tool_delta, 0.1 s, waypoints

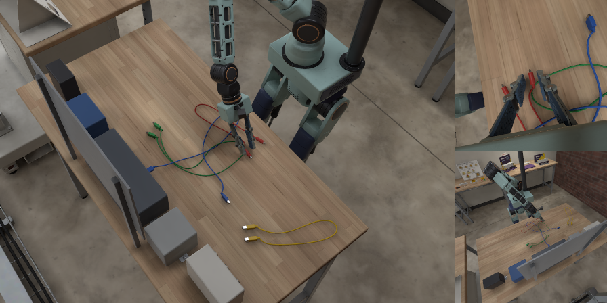R 103 1409 910, 29 86 -41, -80 -1 -59, 28. Base. Camera 1451, 2 85 53, 100 -3 0

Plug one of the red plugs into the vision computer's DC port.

R493500512500500500500 B500500500
